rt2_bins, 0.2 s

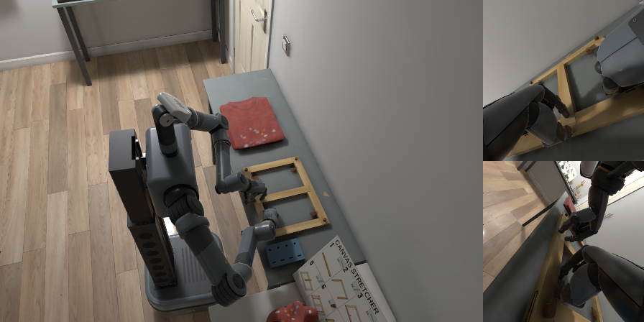R 443 -113 18, 39 8 -92, 10 99 13, 4, tips 16 31 123, 25 60 125, 6 45 63, -14 43 56. L 399 16 34, 0 0 -100, -94 -33 0, 5, tips 17 -31 123, 25 -61 125, 6 -43 75, -13 -40 67. Base. Camera 133 -909 1575, 12 60 -79, 98 -18 2

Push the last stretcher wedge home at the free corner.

0 128 128 128 128 128 128 255 126 122 129 128 133 130 128 128 128 128 128 128 128 128 128 128 128 128 244 128 128 128 128 128 128 128 128 128 128 128 128 128 128 128
